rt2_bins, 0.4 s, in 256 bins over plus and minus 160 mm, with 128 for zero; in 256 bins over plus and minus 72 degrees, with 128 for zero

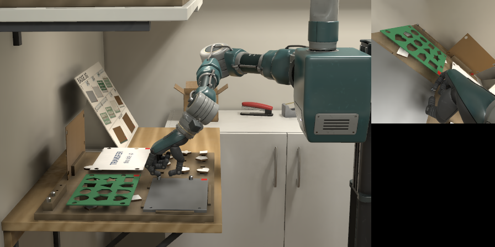R 463 -75 32, 1 0 -100, 100 1 1, 9, tips 17 29 106, 18 64 108, 7 43 74, -10 41 66, -22 39 60. Base. Camera 332 1579 571, 4 -97 -23, -100 -4 -1

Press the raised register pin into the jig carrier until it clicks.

0 147 139 149 128 128 128 223 128 128 128 129 128 127 128 128 128 128 128 128 128 128 128 128 128 128
